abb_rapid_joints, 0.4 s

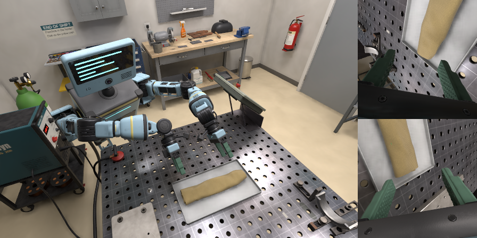R joints 145 -4 -115 65 -104 72 4, 700 12 129, 68 -19 -71, 65 -27 71, 72. L joints 129 30 -91 66 70 -55 -65, 792 225 128, 71 -8 -70, -66 27 -70, 67. Torso joints 328. Base. Camera 1079 -278 807, -60 49 -63, 68 73 -8
T_ROB_R: MoveAbsJ [144.8,-4.1,-114.7,65.0,-104.3,71.6,4.2], vmax, fine, tool0;
T_ROB_R: g_MoveTo 72.2;
T_ROB_L: MoveAbsJ [129.2,30.4,-91.1,65.7,69.6,-55.4,-65.3], vmax, fine, tool0;
T_ROB_L: g_MoveTo 66.6;
Set_torso [328.4];
Set_base [0.0,0.0,0.0];

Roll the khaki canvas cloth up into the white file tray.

T_ROB_R: MoveAbsJ [153.0,3.0,-111.5,81.9,-101.9,77.6,10.2], vmax, fine, tool0;
T_ROB_L: MoveAbsJ [134.1,36.2,-89.5,82.3,67.9,-64.3,-56.1], vmax, fine, tool0;
Set_base [0.0,0.2,0.0];
